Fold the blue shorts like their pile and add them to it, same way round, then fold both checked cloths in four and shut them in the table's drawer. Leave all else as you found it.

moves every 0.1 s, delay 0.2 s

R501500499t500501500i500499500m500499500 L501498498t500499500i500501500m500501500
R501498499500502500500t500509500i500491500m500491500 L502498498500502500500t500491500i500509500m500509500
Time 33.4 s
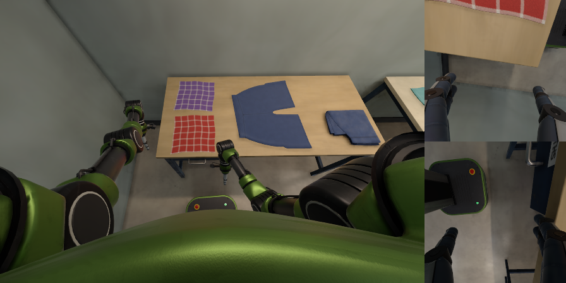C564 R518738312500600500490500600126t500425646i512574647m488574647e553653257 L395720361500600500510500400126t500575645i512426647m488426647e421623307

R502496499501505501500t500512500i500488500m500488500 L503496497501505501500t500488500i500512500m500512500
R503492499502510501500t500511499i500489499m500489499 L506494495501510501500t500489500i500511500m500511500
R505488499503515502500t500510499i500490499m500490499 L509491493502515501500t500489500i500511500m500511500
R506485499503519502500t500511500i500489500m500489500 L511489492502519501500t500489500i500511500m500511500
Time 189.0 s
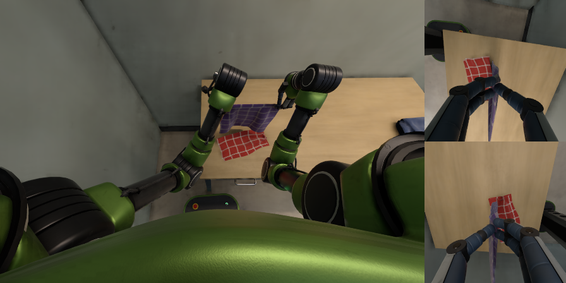C564 R573631358500600510513509401000t500491646i512505647m488505647e562647284 L510631355499599510493490599000t500507645i512494646m488494646e475639282

L499500491
hold
hold
R499499498 L498499498
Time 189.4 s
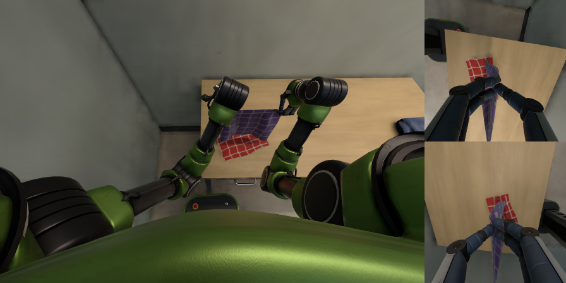C564 R573631353500599513513513402000t500491646i512505647m488505647e562649280 L510631350499599513493487599000t500507645i512494646m488494646e474641279

B498498500
L498499498501500500500 B494493500
B489486500
B484478500
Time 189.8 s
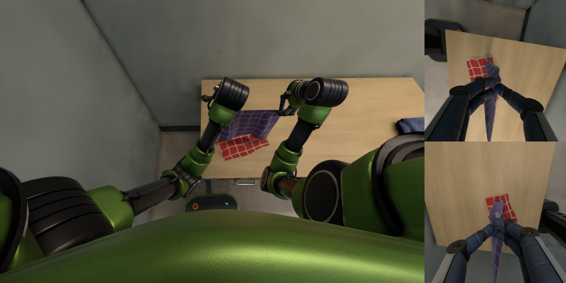C564 R573631352500599513513513402000t500491646i512505647m488505647e563649279 L510631349500599513493487599000t500507645i512494646m488494646e475641278

B478472500
L503499498500500501500 B473466500
B469461500
L500499498 B466457500
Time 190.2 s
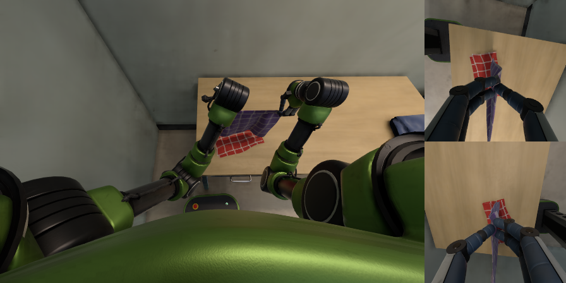C564 R574631352500599513513513402000t500491646i512505647m488505647e565649278 L511631349500599514493486599000t500507645i512494646m488494646e477641276

B463453500
B461449500
B459447500
B457446500
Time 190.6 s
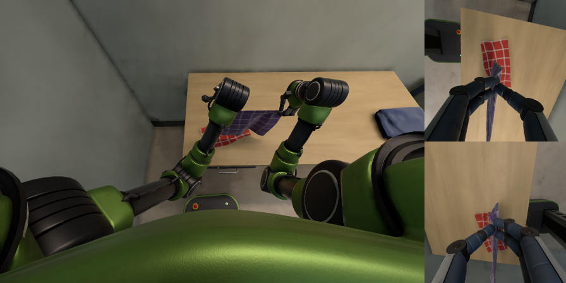C564 R574631352500599513513513402000t500491646i512505647m488505647e566649278 L511631349499599514493486599000t500507645i512494646m488494646e478641276

B456445500
R499498499501500500500 B457445500
R499499499 B458446500
B459448500
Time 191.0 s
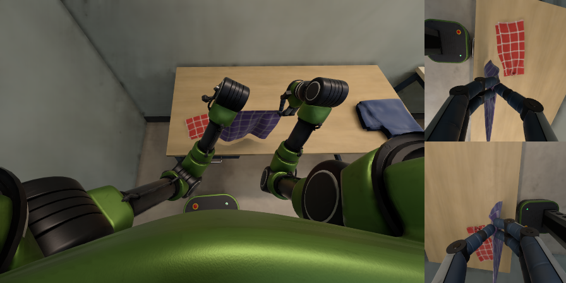C564 R573631352500599513513513402000t500491646i512505647m488505647e565649278 L510631349499599514493486599000t500507645i512494646m488494646e477641277

B461451500
B465455500
B468459500
B472464500
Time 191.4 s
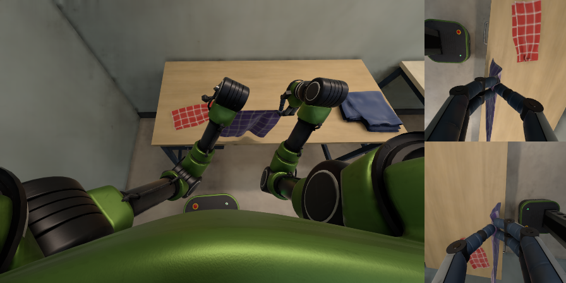C564 R573631352500599514513514402000t500491646i512505647m488505647e564649279 L510631350499599514493486599000t500507645i512494646m488494646e476641277

B476469500
B481476500
B486482500
B491489500
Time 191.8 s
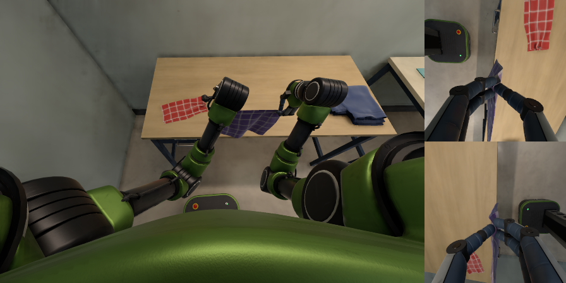C564 R573631353500599514513514402000t500491646i512505647m488505647e562649280 L510631350499599514493486599000t500507645i512494646m488494646e474641278

hold
hold
hold
hold
